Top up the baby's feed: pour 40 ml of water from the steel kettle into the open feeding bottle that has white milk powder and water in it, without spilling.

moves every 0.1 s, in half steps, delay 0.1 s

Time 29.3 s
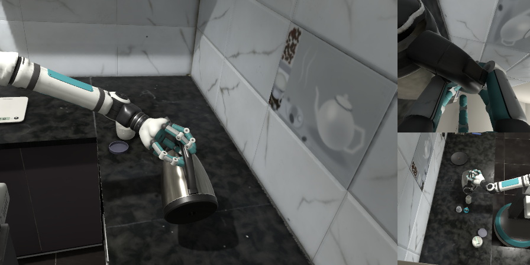C533 R510646442587529461491431428038t500494642i526486645m515520653r470539648l490498646e367590431

R496494506497500497500
hold
Rm498498499
hold
R496492500497500499500
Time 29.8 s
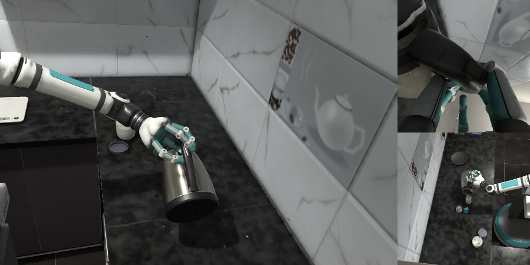C533 R510646444588527460490429430038t500493641i526486645m515519653r470539648l490497646e368591431

R491492499495500498500
R489490498493500498500
R490492497495500498500
hold
R496494501
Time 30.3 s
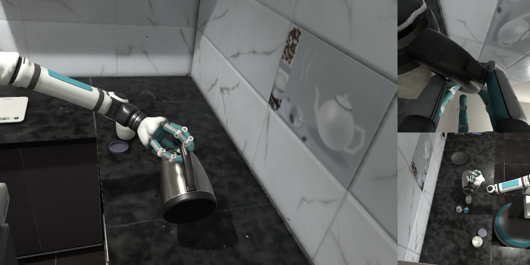C533 R508646443588526459490428432038t500493641i526487645m515520653r470539648l490497646e367590431

hold
hold
hold
hold
hold
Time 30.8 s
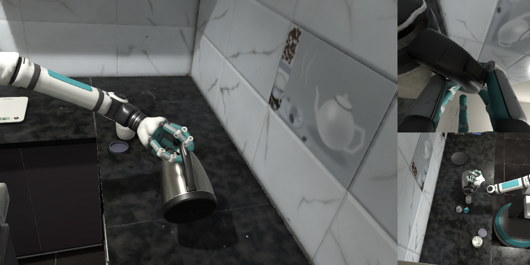C533 R508646443588526459490428432038t500493641i526487645m515520653r470539648l490497646e367590431

hold
hold
hold
hold
hold
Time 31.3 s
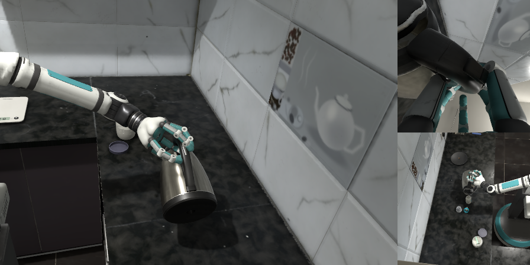C533 R508646443588526459490428432038t500493641i526487645m515520653r470539648l490497646e367590431

hold
hold
hold
hold
hold
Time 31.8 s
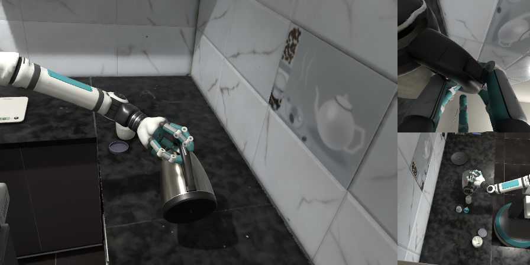C533 R508646443588526459490428432038t500493641i526487645m515520653r470539648l490497646e367590431

hold
hold
hold
hold
hold
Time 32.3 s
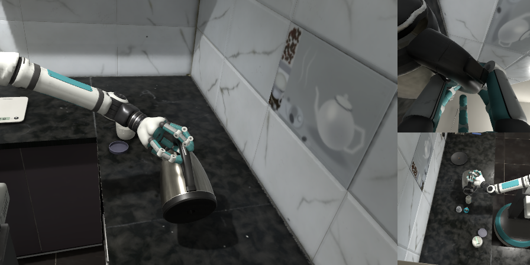C533 R508646443588526459490428432038t500493641i526487645m515520653r470539648l490497646e367590431

hold
hold
R494492500497500497500
R490490502495500498500
R491490504495500498500
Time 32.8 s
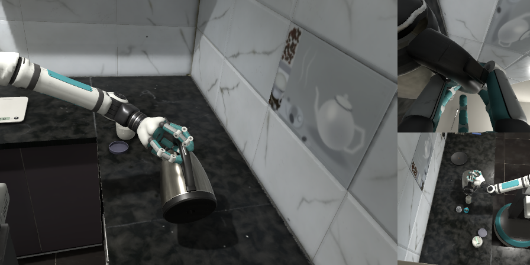C533 R508646443588525459489427432038t500493641i526487645m515520653r470539648l490497646e367590431

hold
hold
hold
hold
hold
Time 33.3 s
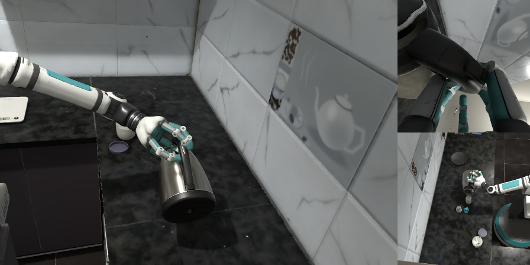C533 R508645444588525459489427433038t500493641i526487645m515520653r470539648l490497646e367590431

hold
hold
hold
hold
hold
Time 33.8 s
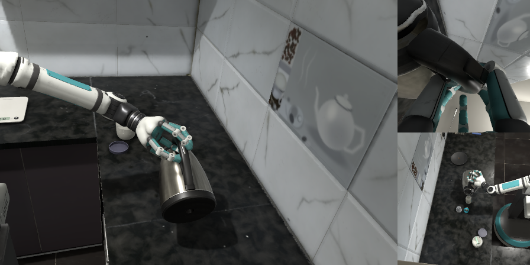C533 R508645444588525459489427433038t500493641i526487645m515519653r470539648l490497646e367590431

hold
hold
hold
hold
hold
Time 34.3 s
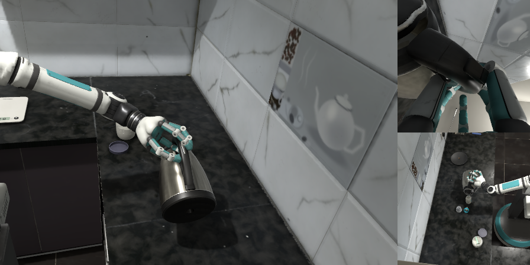C533 R508645444588525459489427433038t500493641i526487645m515519653r470539648l490497646e367590431

hold
hold
hold
hold
hold
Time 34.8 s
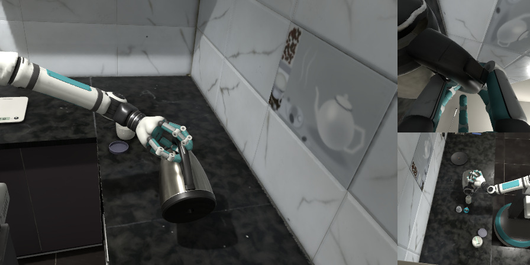C533 R508645444588525459489427433038t500493641i526487645m515519653r470539648l490497646e367590431

hold
hold
R494492502495500498500
R493492505
R495492504495500498500
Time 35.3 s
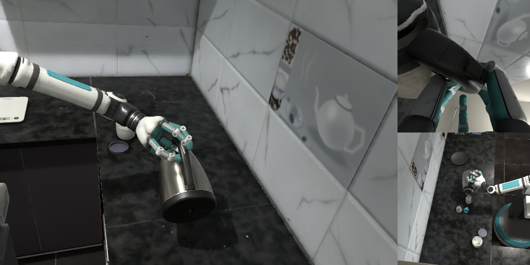C533 R507645444588524459489426434038t500493641i526487645m515519653r470539648l490497646e367590431

hold
hold
hold
hold
hold
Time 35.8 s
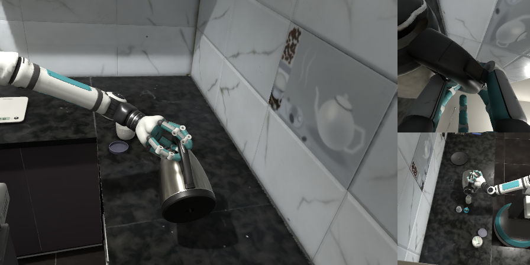C533 R507645444588523458489425435038t500493641i526487645m515519653r470539648l490497646e367590431

hold
hold
hold
hold
hold
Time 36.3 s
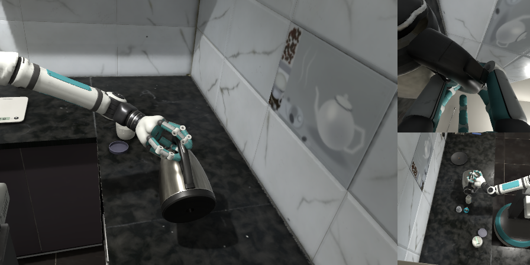C533 R507645444588523459489425435038t500493641i526487645m515519653r470539648l490497646e367590431

hold
hold
hold
hold
hold
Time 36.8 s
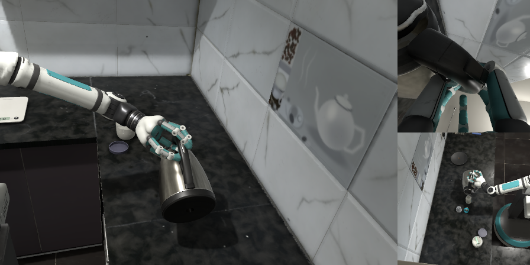C533 R507645444588523459489425435038t500493641i526487645m515519653r470539648l490497646e367590431

hold
hold
R495492504497500497500
R494490507495500498500
hold
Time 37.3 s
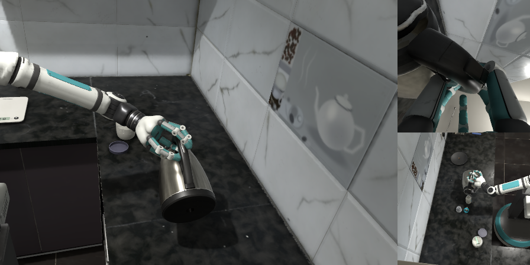C533 R507645444588523458489425435038t500493641i526487645m515519653r470539648l490497646e367590431

hold
hold
hold
hold
hold
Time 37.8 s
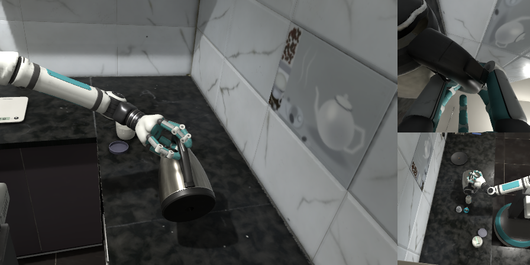C533 R507644445588523458489424436038t500493641i526487645m515519652r470539648l490497646e367590432

hold
hold
hold
hold
hold
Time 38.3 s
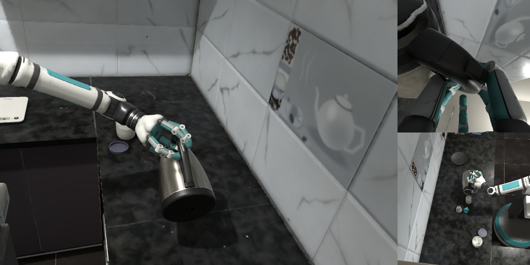C533 R507644445588523458489424436038t500493641i526487645m515519652r470539648l490497646e367590432

hold
hold
hold
hold
hold
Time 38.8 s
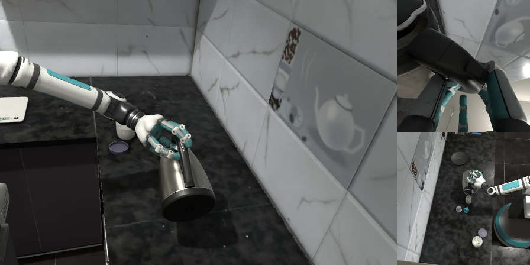C533 R507644445588523458489424436038t500493641i526487645m515519652r470539648l490497646e367590432

hold
hold
hold
hold
hold
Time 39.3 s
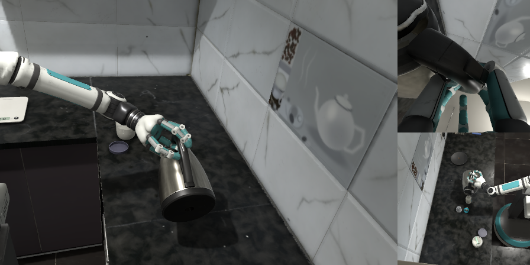C533 R507644445588523458489424436038t500493641i526487645m515519652r470539648l490497646e367590432

R497490503495500498500
R496488506492500496500
hold
hold
hold
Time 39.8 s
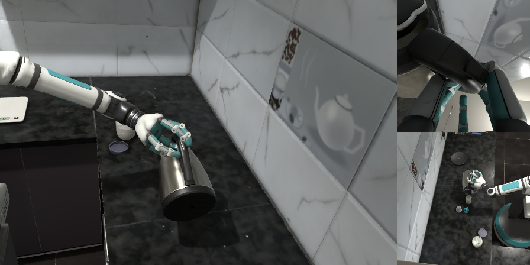C533 R507644446588521458488423437039t500493641i526487645m515519652r470539648l490497646e367590432

hold
hold
hold
hold
hold
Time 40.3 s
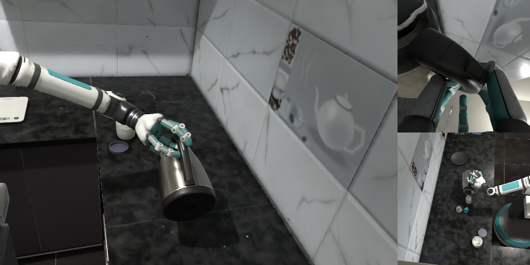C533 R507644446588521458488423437039t500493641i526487645m515519652r470539648l490497646e367590432

hold
hold
hold
hold
hold
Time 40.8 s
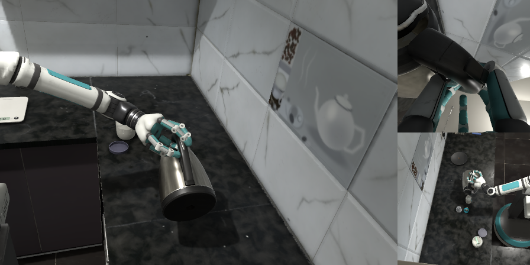C533 R507644446588521458488423437039t500493641i526487645m515519652r470539648l490497646e367590432

hold
hold
hold
hold
hold
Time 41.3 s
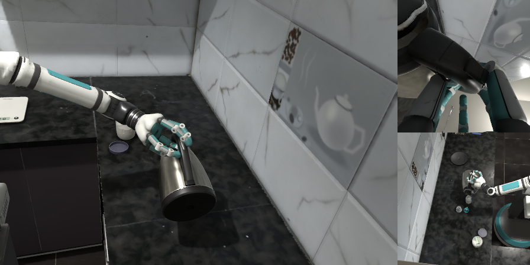C533 R507644446588521458488423437039t500493641i526487645m515519652r470539648l490497646e367590432

hold
hold
hold
hold
R497492503
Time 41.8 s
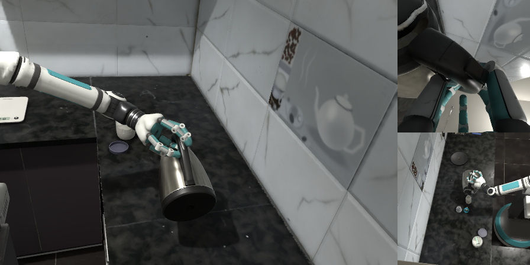C533 R507644446588521458488423437039t500493641i526487645m515519652r470539648l490497646e367590432

R498492505495500498500
R497492503
hold
hold
hold
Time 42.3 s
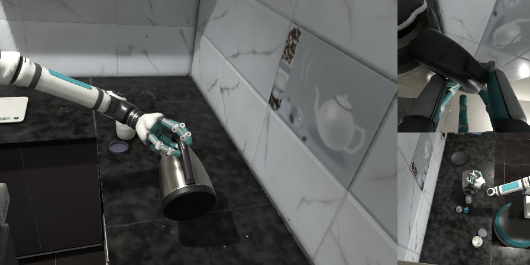C533 R507643446588520457488422438039t500493641i526487645m515519652r470539648l490497646e367590432

hold
hold
hold
hold
hold
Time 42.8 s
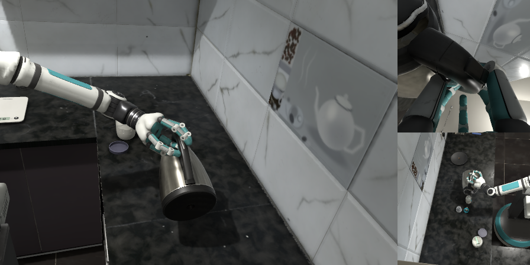C533 R507643446588520458488422438039t500493641i526487645m515519652r470539648l490497646e367590432

hold
hold
hold
hold
hold
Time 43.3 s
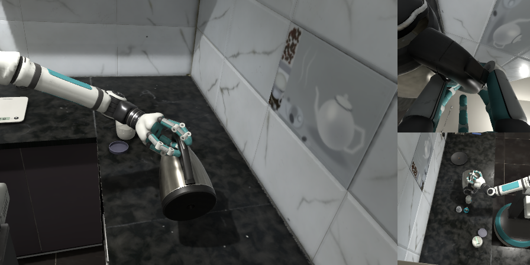C533 R507643446588520458488422438039t500493641i526487645m515519652r470539648l490497646e367590432

hold
hold
hold
hold
hold
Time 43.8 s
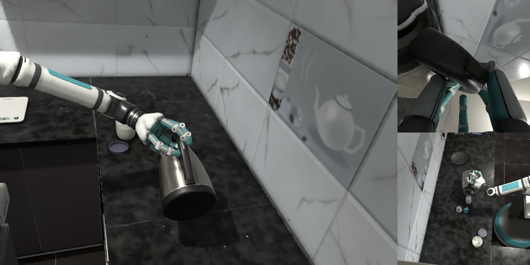C533 R507643446588520458488422438039t500493641i526487645m515519652r470539648l490497646e367590432

hold
hold
R494492502
hold
hold
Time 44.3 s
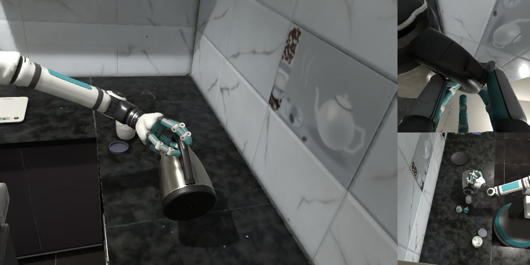C533 R507643446588520458488422438039t500493641i526487645m515519652r470539648l490497646e367590432

hold
hold
hold
hold
hold
